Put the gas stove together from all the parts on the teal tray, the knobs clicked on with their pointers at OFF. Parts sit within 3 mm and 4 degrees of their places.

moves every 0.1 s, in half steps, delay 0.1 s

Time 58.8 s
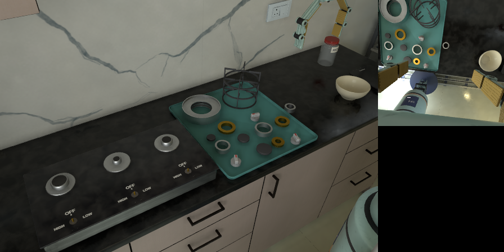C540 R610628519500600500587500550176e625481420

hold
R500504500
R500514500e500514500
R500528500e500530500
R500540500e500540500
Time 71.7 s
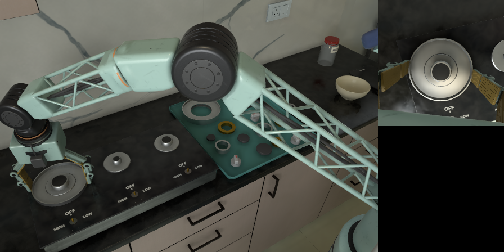C540 R391698415498599512599500517168e503576388

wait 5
R500500500500500500510
hold
hold
hold
hold
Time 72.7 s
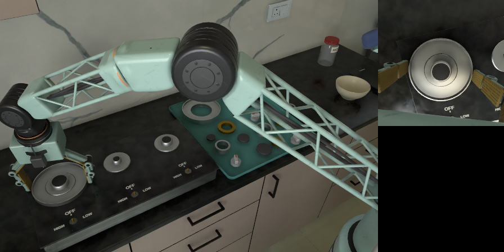C540 R391698415498599512599500517176e503576388

hold
R500482500
R503464505
R525452526
R550456549500502500500
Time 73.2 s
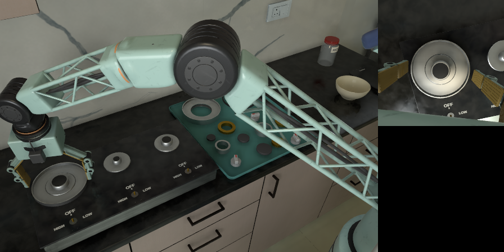C540 R391693416498599512599500517176e504574388

R569470567500506500500
R575486575498508499500
R577500579500508497500
R578500578500508497500
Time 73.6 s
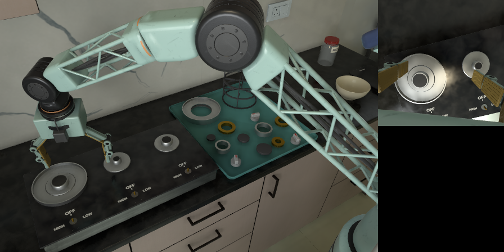C540 R406688431497599512599501513176e514563395

R578502575500508497500
R580504579500508497500
R578504578501508498500
R577502576503508497500
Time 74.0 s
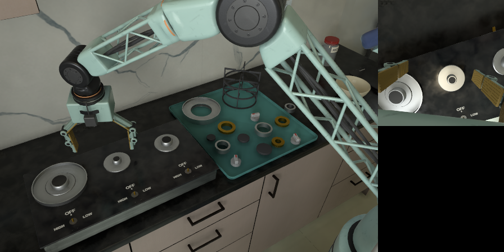C540 R424689448498599511600501507176e525554403

R577502576501506496500
R577504579500506497500
R580504579501508498500
R578502578503508497500
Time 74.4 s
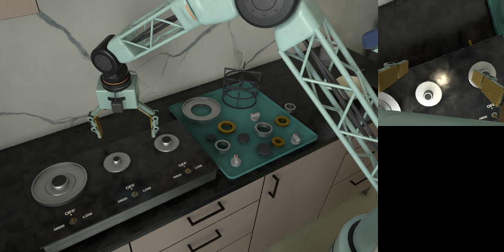C540 R441690465498599511600501502176e534549412

R577502576503506497500
R576504578501506498500
R578504578500508497500
R578502578501508496500
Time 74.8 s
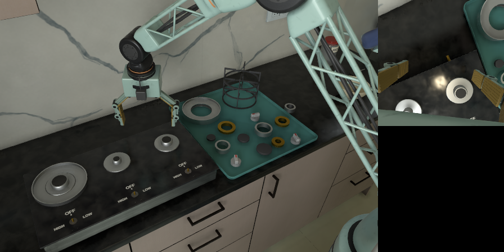C540 R458690482499599511600501497176e544545420

R577504579503506497500
R577504576503506497500
R578504578503508497500
R578504578501508498500
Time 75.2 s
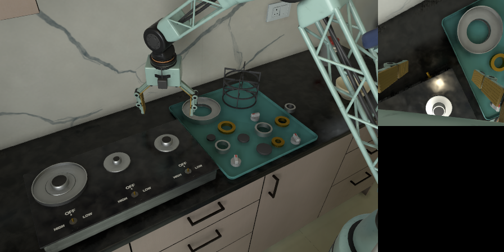C540 R475691499500599511600501492176e552543428

R578502578501508498500
R577504579503508497500
R576510578503510497500
R574520577503510497500
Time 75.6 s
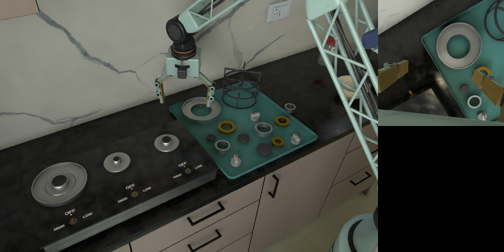C540 R492692516501599511599501486176e560542437

R568536569
R557550557503502500500
R536552535
R517542514
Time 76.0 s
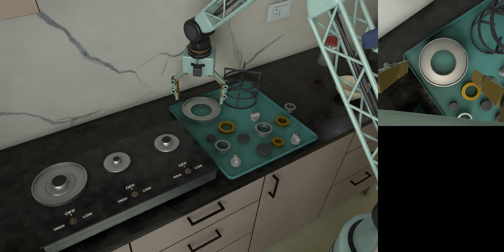C540 R506701530501599510598501482176e566546447

R503524503
R500510500503500497500
hold
hold
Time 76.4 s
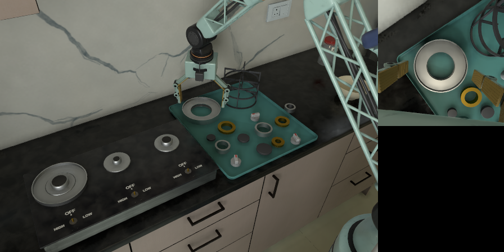C540 R507705531502599511598500482176e565548450

R499514502
R499530504
R501538506
R502534504
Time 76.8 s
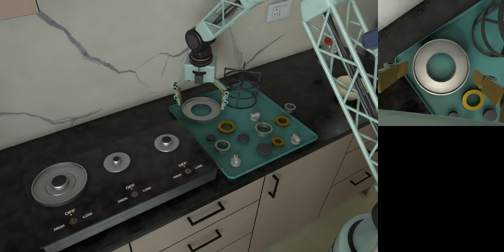C540 R507709531502599512598500482176e563549451

R500526503
R500518503
R500506500
hold
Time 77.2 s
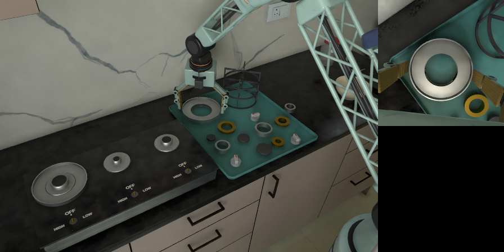C540 R507714532502599512598500482176e562552454

hold
R501500498500500500486
hold
hold
hold
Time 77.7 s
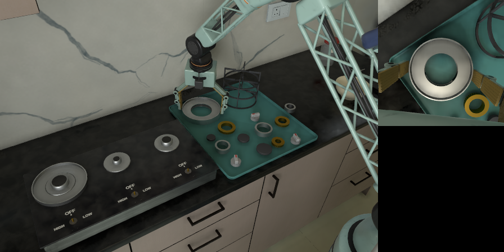C540 R507714532502599512598500482169e562552454

hold
R500500500500500500492
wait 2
R500482500
R498460499
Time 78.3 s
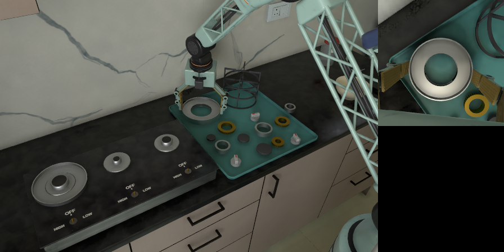C540 R507714532502599512598500482168e562552454

R492430488
R481416476
R464416455
R449432440
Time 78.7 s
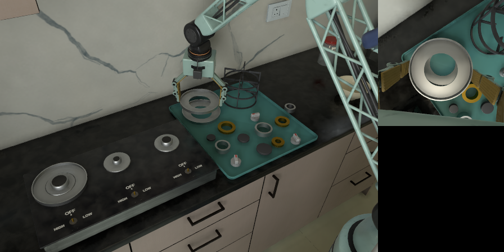C540 R504699528502599512598500482168e565546448

R441452428
R436466421
R434480417
R432488416
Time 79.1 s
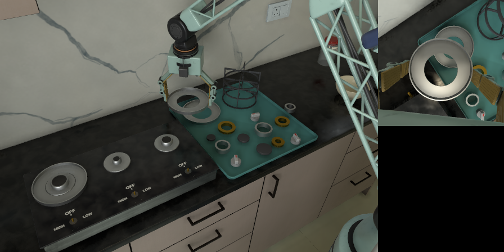C540 R491689512503599513598500482168e562541436

R431494414
R432496413
R431496414
R432496416
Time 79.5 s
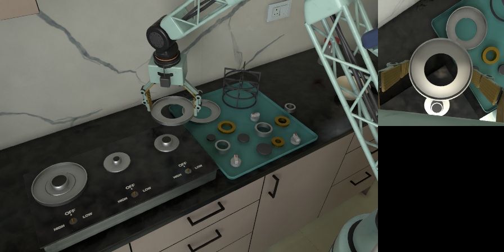C540 R476688493503599513598499482168e555540426

R432494416
R432496416
R431496414
R431496414
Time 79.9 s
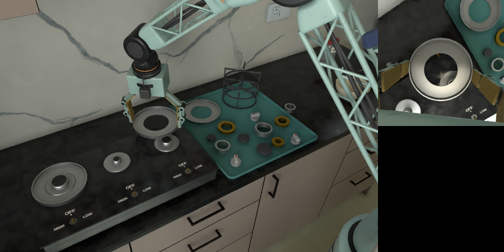C540 R461686475503599513598499482168e548541417

R432494416
R432494416
R432498416
R432502416
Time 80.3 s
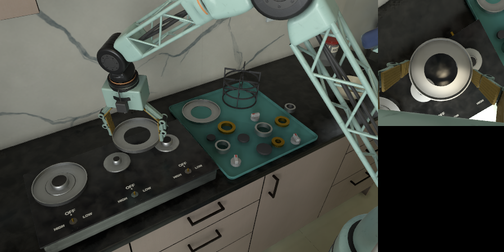C540 R446685456503599513598499482168e540543408

R436514421
R444524430
R462534455
R482536480
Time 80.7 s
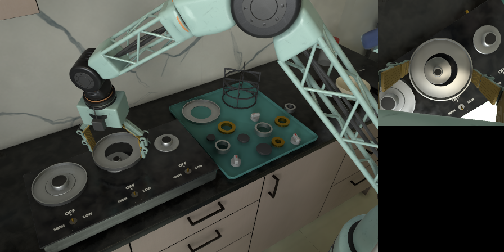C540 R433689440504599513598499482168e531548400

R497522497
R502506501
hold
R502500501
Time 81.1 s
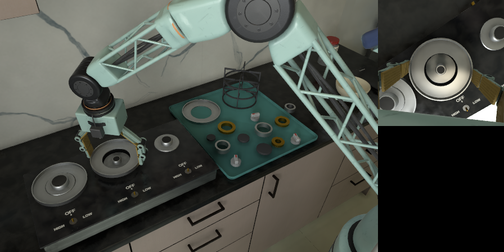C540 R432693439502599512598500482168e528550399

hold
hold
R500506500
R500514500
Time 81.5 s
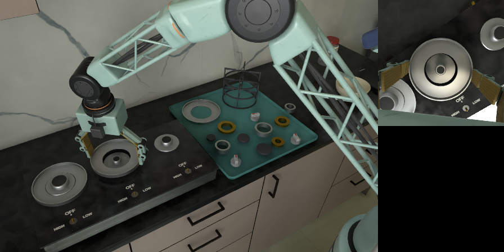C540 R432694439502599512598500482168e528550400

R500518500
R500514500
R498512499
R500512500
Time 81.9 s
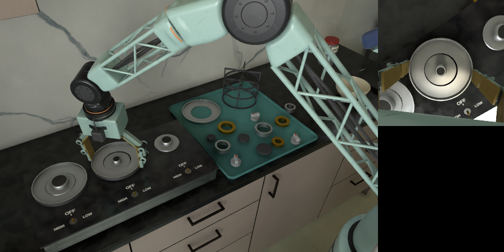C540 R432698439502599512598500482168e527552400

hold
R500500500
hold
hold
R500502500500500500510
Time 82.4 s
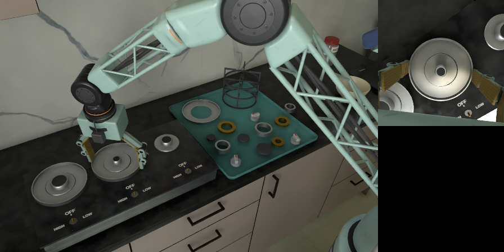C540 R432698439502599512598500482168e526552400

hold
R500500500
hold
hold
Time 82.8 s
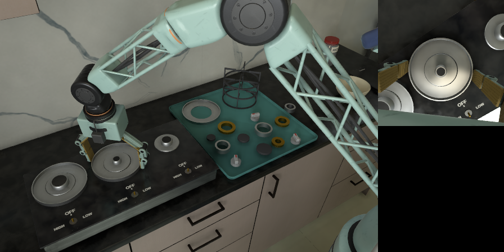C540 R432698439502599512598500482176e526552400

hold
R500484500
R503466505
R519454524
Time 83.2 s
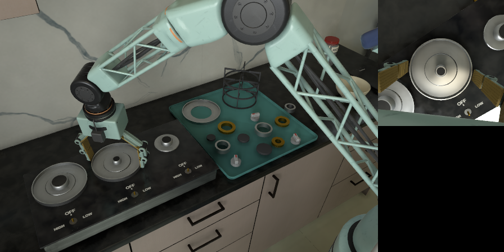C540 R432696439502599512598500482176e527552400

R539458547
R556472567
R563488578
R565502582
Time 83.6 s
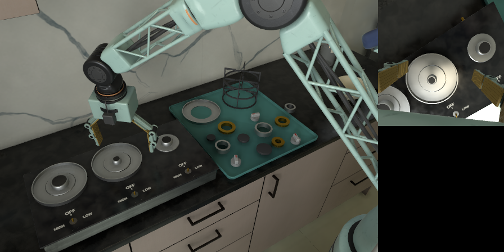C540 R441689450502599512598500482176e535546403

R566504580
R566506580
R566510580
R565508582
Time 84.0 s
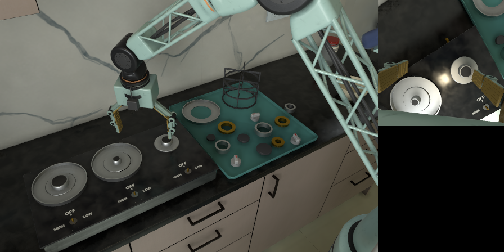C540 R456690468501599511598500482176e543543412

R566506580
R566506580
R564508579
R566508580
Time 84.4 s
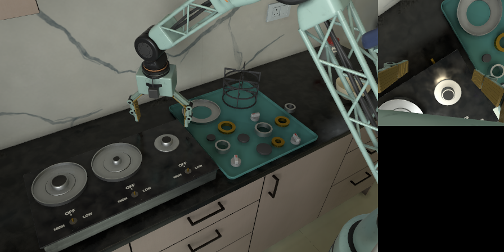C540 R472692488501599511598500482176e551541424

R565508582
R565506582
R564508579
R564508579
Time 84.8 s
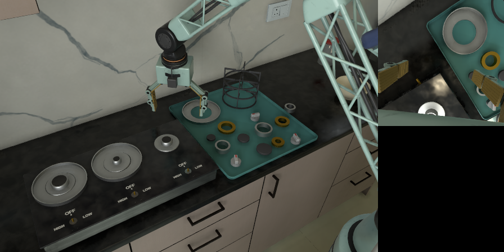C540 R484693503502599511598500482176e557541431

R564512579
R564518579
R563524578
R555540569
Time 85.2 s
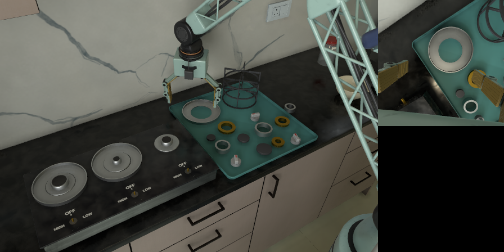C540 R499696520502599510598500482176e563543441

R544552557
R526552534
R511540515
R502522501
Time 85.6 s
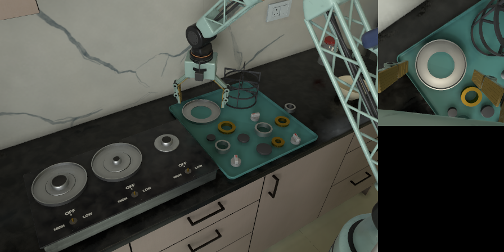C540 R507706531502599510598500482176e565548451

hold
hold
hold
R500516500
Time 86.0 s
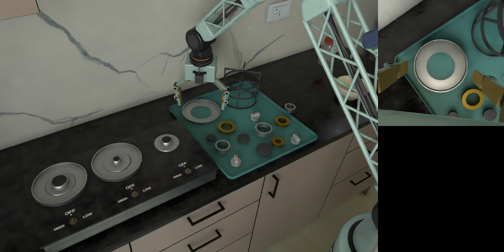C540 R507708531502599512598500482176e564549451

R500530503
R501540506
R500536503
R500528503
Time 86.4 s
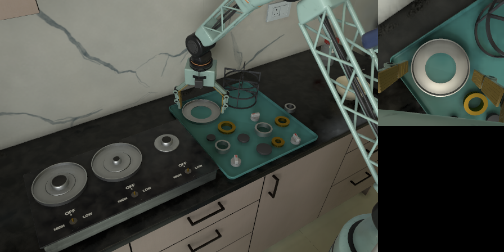C540 R507714532503599511598500482176e562552453

R500516503
R502508501
R500504500
hold
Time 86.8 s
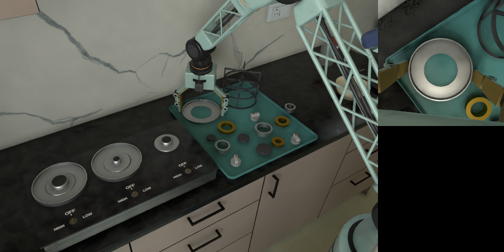C540 R507718532503599512598500482176e561554455

R500498500500500500487
hold
R500500500
hold
hold
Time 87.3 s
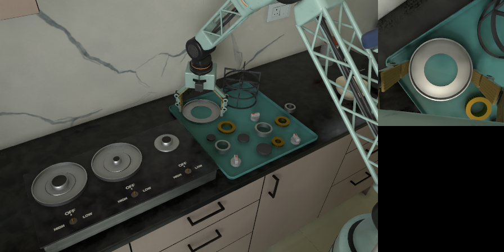C540 R507717532502599512598500482169e561554455

R500502500500500500491
hold
hold
R500484500
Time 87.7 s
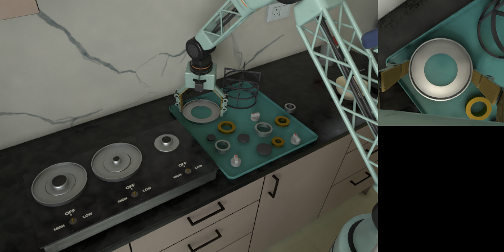C540 R507717532502599512598500482168e561554455

R498464499
R495434491
R491416482
R484410463
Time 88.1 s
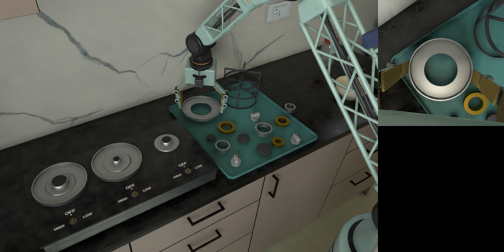C540 R506710531502599512598500482168e563550452

R474420447
R465440427
R459460414
R457476407
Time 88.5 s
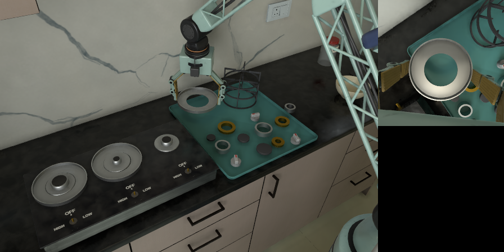C540 R500692518502599513598500482168e565539436

R456484406
R454488405
R454490405
R454488405
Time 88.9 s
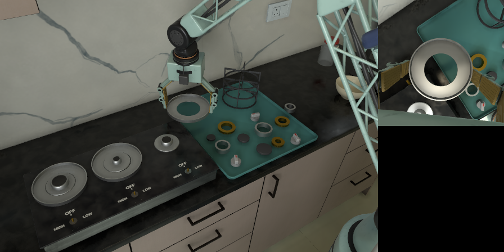C540 R492689500503599513598500482168e563536427

R454488405
R454490405
R456496406
R457508410
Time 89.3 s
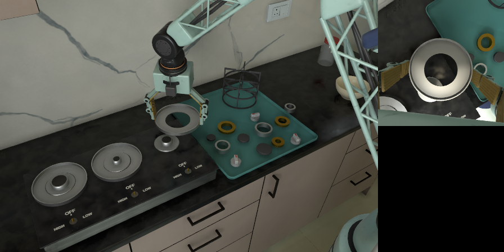C540 R482687479503599513598500482168e560533416

R461520421
R475532448
R489534478
R497522495
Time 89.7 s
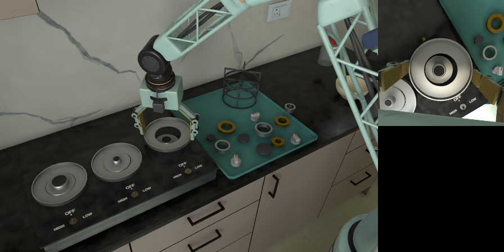C540 R474690463503599513598499482168e554534409

R500508500
hold
hold
R497508500
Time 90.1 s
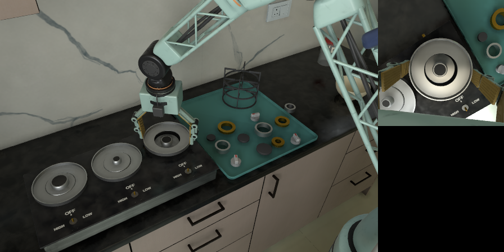C540 R474693462502599512598500482168e553535410

R496516502
R496518502
R499514502
R500512500
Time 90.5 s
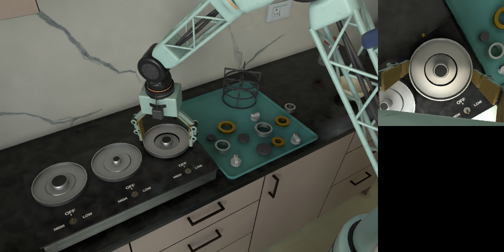C540 R473696463503599511598499482168e551537411

R501512498
hold
R500502500
hold
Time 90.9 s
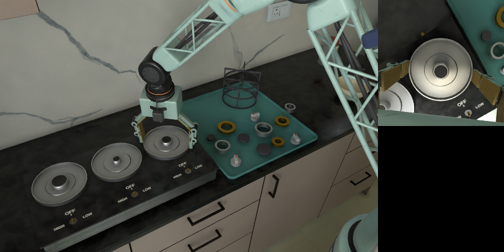C540 R473698462502599512598500482168e551537411

hold
R500500500
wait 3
R500500500500500500510
hold
hold
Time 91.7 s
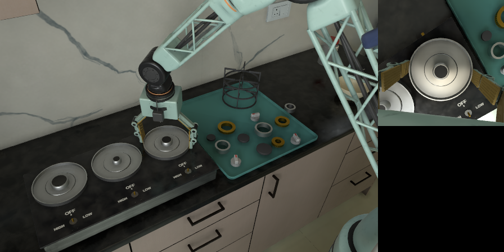C540 R473698462502599512598500482169e551537411

hold
hold
hold
R500484500
R503466503
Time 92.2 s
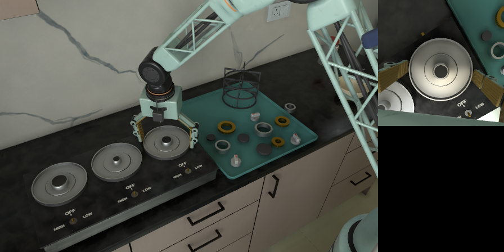C540 R473698462502599512598500482176e551537411

R521446509
R541440516500498500460
R566452524497490500460
R583474532496482499460
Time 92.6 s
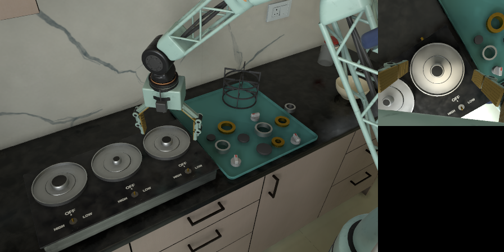C540 R478688464502599512599500483176e558532409

R593494538496478499460
R596502538497476497460
R596506538497478497460
R594510536497480497464
